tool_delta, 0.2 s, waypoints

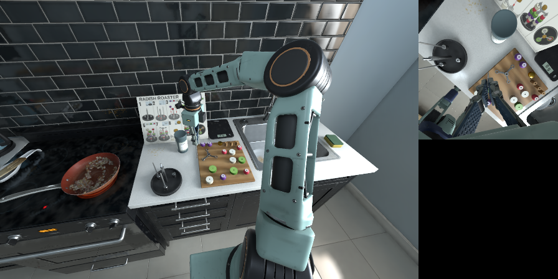R -67 481 525, 0 100 1, 34 0 94, 4. Base. Camera 669, 0 67 74, 100 0 0

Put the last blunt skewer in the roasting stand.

R537453501500500487496 B500500500
